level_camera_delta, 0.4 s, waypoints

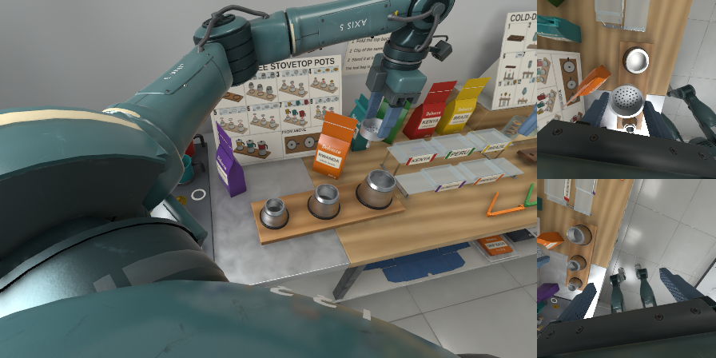R 355 161 199, 0 100 0, 71 0 -71, 110. L 232 287 434, 1 100 1, 8 1 -100, 59. Base. Head 45 47. Camera 537, 0 73 68, 100 0 0

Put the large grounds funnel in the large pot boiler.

L560571485501501501495 B500500500
